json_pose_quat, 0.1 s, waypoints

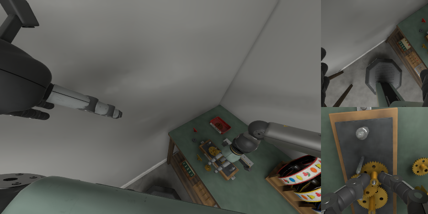R 384 -323 74, 0 0 -100, -63 78 0, 9, tips 0 -15 145, 23 90 138, 0 12 147, -23 92 138. L 244 194 594, 42 0 -91, 0 -100 0, 126, tips 0 76 145, 23 -74 147, 0 -74 147, -23 -74 147. Base. Camera 131 11 752, 66 10 -74, 15 -99 0
{"right": {"position": [0.384, -0.323, 0.074], "rotation": [0.000, -0.334, 0.942, 0.002], "gripper": 0.009, "thumb": [0.000, -0.015, 0.145], "index": [0.023, 0.090, 0.138], "middle": [0.000, 0.012, 0.147], "ring": [-0.023, 0.092, 0.138]}, "left": {"position": [0.244, 0.194, 0.594], "rotation": [0.001, -0.977, -0.002, -0.215], "gripper": 0.126, "thumb": [0.000, 0.076, 0.145], "index": [0.023, -0.074, 0.147], "middle": [0.000, -0.074, 0.147], "ring": [-0.023, -0.074, 0.147]}, "base": [0.000, 0.000, 0.000]}

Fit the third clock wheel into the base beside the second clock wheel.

{"right": {"position": [0.384, -0.324, 0.073], "rotation": [-0.001, -0.334, 0.943, 0.001], "gripper": 0.012, "thumb": [0.000, -0.018, 0.145], "middle": [0.000, 0.014, 0.147]}, "left": {"position": [0.243, 0.194, 0.594], "rotation": [-0.001, -0.978, -0.001, -0.210]}}
